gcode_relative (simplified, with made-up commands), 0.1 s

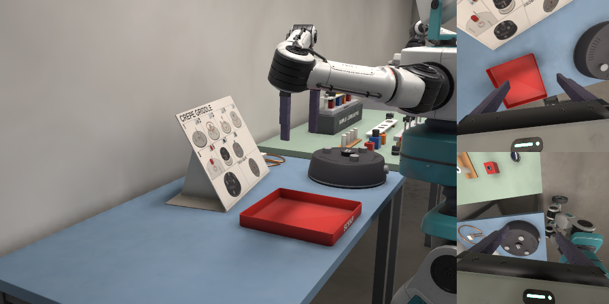R 306 -332 242, 3 30 -95, -100 9 0, 128. L 365 234 216, 0 0 -100, 0 -100 0, 128. Base. Camera -369 1375 502, 64 -73 -25, -75 -66 0

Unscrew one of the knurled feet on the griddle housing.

T1 G91 G1 X3.1 Y6.3 Z-4.6 A1.0 B2.4 C-6.6 S128.0
